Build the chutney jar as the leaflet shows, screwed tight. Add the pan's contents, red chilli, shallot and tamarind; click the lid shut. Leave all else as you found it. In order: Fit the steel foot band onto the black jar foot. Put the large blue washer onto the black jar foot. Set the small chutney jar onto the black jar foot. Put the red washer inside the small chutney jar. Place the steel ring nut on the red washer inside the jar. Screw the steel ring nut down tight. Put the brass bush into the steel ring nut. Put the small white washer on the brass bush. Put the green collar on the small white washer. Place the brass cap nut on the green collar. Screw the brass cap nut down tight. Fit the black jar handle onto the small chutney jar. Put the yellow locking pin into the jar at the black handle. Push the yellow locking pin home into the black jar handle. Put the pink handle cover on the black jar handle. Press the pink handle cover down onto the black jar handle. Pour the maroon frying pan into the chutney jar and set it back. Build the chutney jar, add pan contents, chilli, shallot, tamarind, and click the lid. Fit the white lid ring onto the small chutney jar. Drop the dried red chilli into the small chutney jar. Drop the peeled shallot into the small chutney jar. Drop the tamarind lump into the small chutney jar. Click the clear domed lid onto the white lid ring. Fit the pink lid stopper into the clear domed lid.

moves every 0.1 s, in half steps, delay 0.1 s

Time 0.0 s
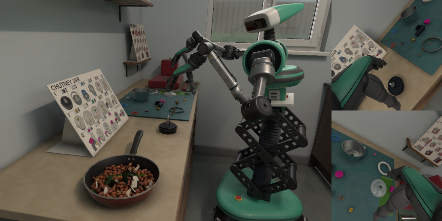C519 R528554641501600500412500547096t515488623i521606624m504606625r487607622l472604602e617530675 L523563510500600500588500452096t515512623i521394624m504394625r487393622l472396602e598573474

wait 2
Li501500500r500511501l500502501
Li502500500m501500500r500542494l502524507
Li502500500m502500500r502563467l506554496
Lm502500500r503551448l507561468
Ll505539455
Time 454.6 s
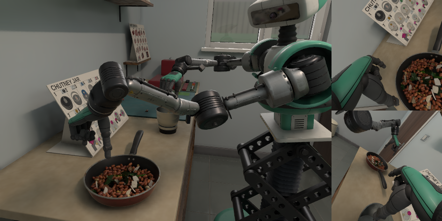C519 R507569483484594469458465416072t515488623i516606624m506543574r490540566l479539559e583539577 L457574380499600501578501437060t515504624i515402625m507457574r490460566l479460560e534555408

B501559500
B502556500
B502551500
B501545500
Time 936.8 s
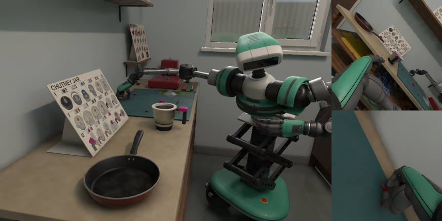C519 R431611628493597524403500474004t517533606i518561607m506544574r490540566l479539559e539562646 L616586484446504584584498554096t515522618i521385619m504384620r487384617l472388596e721536486

Rt500501500i500496500
Rt500502500i500496500
Rt500503500i500496501
Rt500503500i500496501
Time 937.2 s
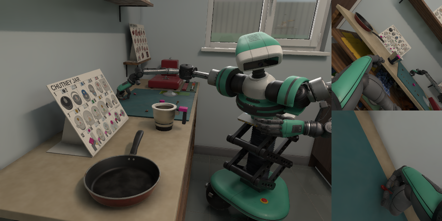C519 R431611628494597524403500474000t517535606i519556607m506544574r490540566l479539559e539562646 L616586484446504584584498554096t515522618i521385619m504384620r487384617l472388596e721536486

Rt500500499i500499500
Rt501502498i501498498m500500498r500500498l500500498
Rm500500497r500500497
Rt501504499i501496499m500500497l501500497
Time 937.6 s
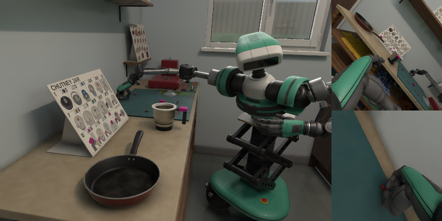C519 R431611628494597524403500474000t517536606i519555607m506544573r490540565l479539558e539562646 L616586484446504584584498554096t515522618i521385619m504384620r487384617l472388596e721536486

R500502500m500500497r500500497
R500504500m500500497r500500497l501501498
Ri500497498m500500497l500500498
R500504500m500500497r500500497l500500498
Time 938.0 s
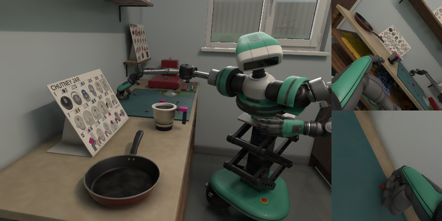C519 R431611628493597524403500474000t518536606i519555608m506544569r490540561l479540555e539562646 L616586484446504584584498554096t515522618i521385619m504384620r487384617l472388596e721536486

hold
Rm500500497r500501498l500501498
hold
hold
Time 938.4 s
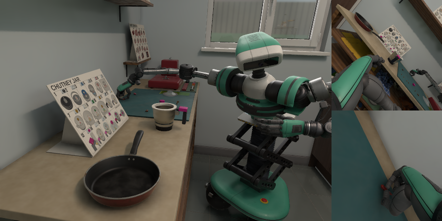C519 R431611628493597524403500474000t518536606i519555607m506544566r491540559l479540553e539562646 L616586484446504584584498554096t515522618i521385619m504384620r487384617l472388596e721536486

Rm500501499r499501499l500501499
hold
hold
hold
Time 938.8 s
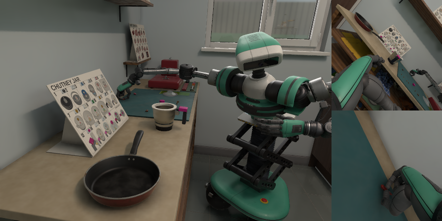C519 R431611628493597524403500474000t518536606i519555607m506545564r490541558l478542552e539562646 L616586484446504584584498554096t515522618i521385619m504384620r487384617l472388596e721536486

hold
hold
hold
hold
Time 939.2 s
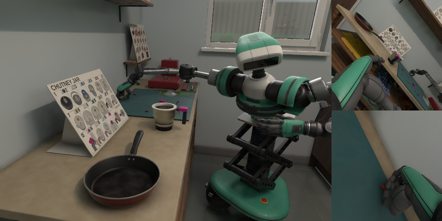C519 R431611628493597524403500474000t518536606i519555607m506545564r490542558l478542552e539562646 L616586484446504584584498554096t515522618i521385619m504384620r487384617l472388596e721536486

hold
hold
hold
hold
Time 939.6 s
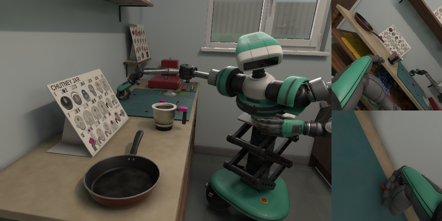C519 R431611628493597524403500474000t518536606i519555607m506545564r490542558l478542552e539562646 L616586484446504584584498554096t515522618i521385619m504384620r487384617l472388596e721536486

hold
hold
hold
hold
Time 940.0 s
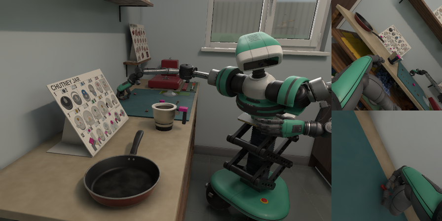C519 R431611628493597524403500474000t518536606i519555607m506545564r490542558l478542552e539562646 L616586484446504584584498554096t515522618i521385619m504384620r487384617l472388596e721536486

hold
hold
hold
hold
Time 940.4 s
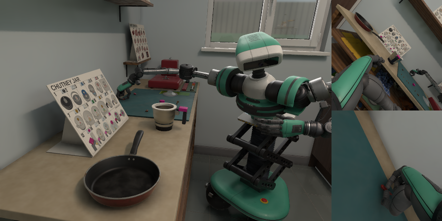C519 R431611628493597524403500474000t518536606i519555607m506545564r490542558l478542552e539562646 L616586484446504584584498554096t515522618i521385619m504384620r487384617l472388596e721536486

hold
hold
hold
hold
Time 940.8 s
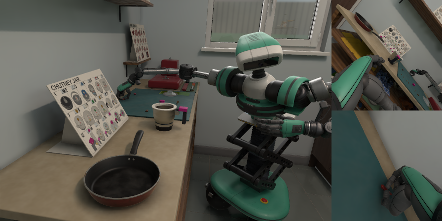C519 R431611628493597524403500474000t518536606i519555607m506545564r490542558l478542552e539562646 L616586484446504584584498554096t515522618i521385619m504384620r487384617l472388596e721536486

hold
hold
hold
hold
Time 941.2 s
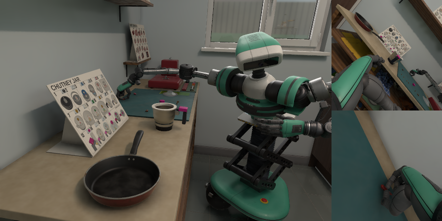C519 R431611628493597524403500474000t518536606i519555607m506545564r490542558l478542552e539562646 L616586484446504584584498554096t515522618i521385619m504384620r487384617l472388596e721536486

hold
hold
hold
hold
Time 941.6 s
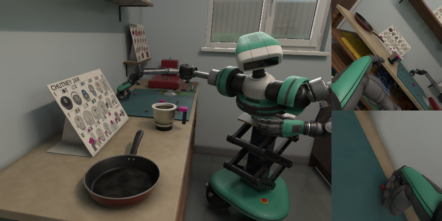C519 R431611628493597524403500474000t518536606i519555607m506545564r490542558l478542552e539562646 L616586484446504584584498554096t515522618i521385619m504384620r487384617l472388596e721536486

hold
hold
hold
hold
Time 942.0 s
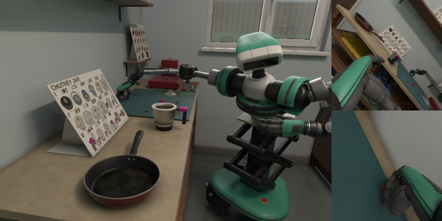C519 R431611628493597524403500474000t518536606i519555607m506545564r490542558l478542552e539562646 L616586484446504584584498554096t515522618i521385619m504384620r487384617l472388596e721536486

hold
hold
hold
hold
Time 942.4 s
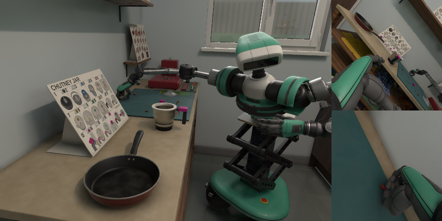C519 R431611628493597524403500474000t518536606i519555607m506545564r490542558l478542552e539562646 L616586484446504584584498554096t515522618i521385619m504384620r487384617l472388596e721536486

R500492500
R502484498
R514474477t500503499i501496498r500501500
R532470451498496498500t499501499m500500501l500499501
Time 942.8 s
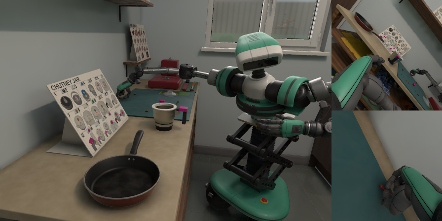C519 R431609628494597524403500474000t518536606i519555607m506545564r490542557l478542552e539562646 L616586484446504584584498554096t515522618i521385619m504384620r487384617l472388596e721536486

R546468426496494498500t499501500i500497499m500499502r500500501
R555470409496492496500m500499503r500500502l501499502
R560470401496492496500t500502499
R560470401494492497500t500503499i501497498r500500501
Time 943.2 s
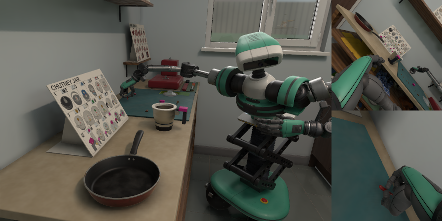C519 R441603611494598521405500469000t517536607i519554608m506544567r490542559l479540554e541560649 L616586484446504584584498554096t515522618i521385619m504384620r487384617l472388596e721536486

R560470403494492497500t500504499i501496498
R560472403494490495500t500504498m500501499r500500499l500500499e495492490
R560472401494490495500m500501498e493492485
R560472401496492496500t500504498r500501498l500501499
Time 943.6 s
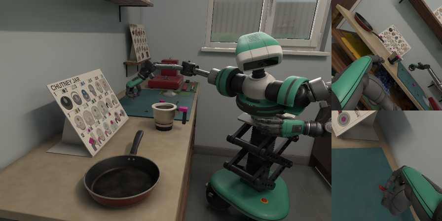C519 R454597590495599516407501464000t517536607i519554608m506544567r490542559l479540554e541557649 L616586484446504584584498554096t515522618i521385619m504384620r487384617l472388596e721536486

R560470401496492496500l500501499
R560472403494492497500m500500499
R560470403494490497500
R560470403494490497500
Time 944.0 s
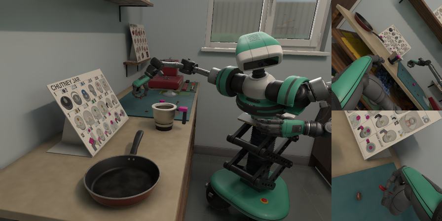C519 R467591568496599512409501458000t517536607i519554608m506545565r490543558l478541552e539553644 L616586484446504584584498554096t515522618i521385619m504384620r487384617l472388596e721536486

R560470401494492497500e486480451
R558472401494492497500t500503499i500497498
R558472401494492497500t500502499m500499502r500499501l501499501
R558468403494492497500r500499502
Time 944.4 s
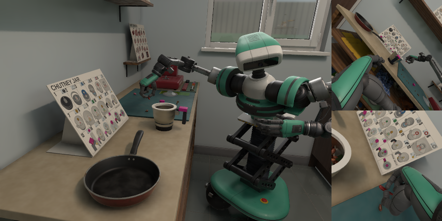C519 R480585547497600508412501452000t517536607i519554608m506545565r490543558l478541552e537548634 L616586484446504584584498554096t515522618i521385619m504384620r487384617l472388596e721536486

R560470403494490497500m500500502l501499502
R560472403494490498500m500500502e497480436
R558472403494492498500e498484432
R556474405494492497500e502484430
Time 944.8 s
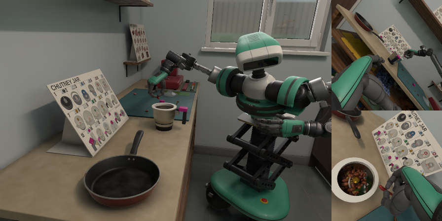C519 R492578526499600503416501446000t517536607i519554608m507544567r490542560l479540554e536543621 L616586484446504584584498554096t515522618i521385619m504384620r487384617l472388596e721536486

R548486422
R535500443496496498500
R518504470
R505502492498498500500
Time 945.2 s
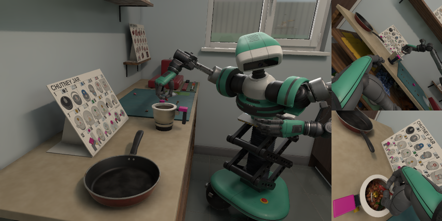C519 R502576510500600500418501443000t517536607i519554608m507544568r490542560l479540554e537540608 L616586484446504584584498554096t515522618i521385619m504384620r487384617l472388596e721536486

hold
hold
hold
hold
